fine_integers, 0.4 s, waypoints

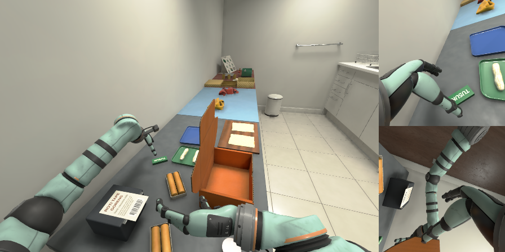R 432 83 983, 69 64 -34, -54 77 34, 81, tips 13 -10 103, 18 89 104, 3 90 105. L 743 293 887, 17 -29 -94, -86 -51 0, 81, tips 13 10 103, 18 -89 104, 3 -90 105. Base. Head 11 13. Camera 232 18 1277, 86 18 -47, 18 -98 -5
43214,8294,98338,-3703,19559,7405,8060,1272,-1043,10328,1776,8902,10426,342,8964,10527,74275,29345,88745,25522,-14537,4441,8060,1280,1038,10330,1780,-8913,10422,346,-8962,10522,0,0,0,1867,2234

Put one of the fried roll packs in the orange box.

33710,9495,92341,-5926,25952,7344,8060,1258,-1031,10331,1785,8895,10429,337,8960,10529,74267,29349,88764,25524,-14543,4444,8060,1268,1025,10334,1784,-8896,10429,338,-8945,10527,2,0,0,1868,2233
